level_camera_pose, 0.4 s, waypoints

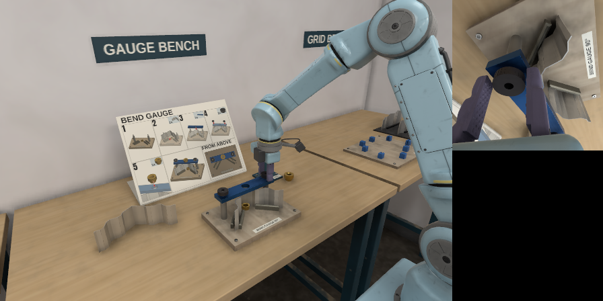R 113 382 704, 1 100 0, 39 0 -92, 38. Camera 492, -1 39 92, 100 3 0
R528595426501600500539500408038

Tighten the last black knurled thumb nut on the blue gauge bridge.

R531596428501600500595499469038
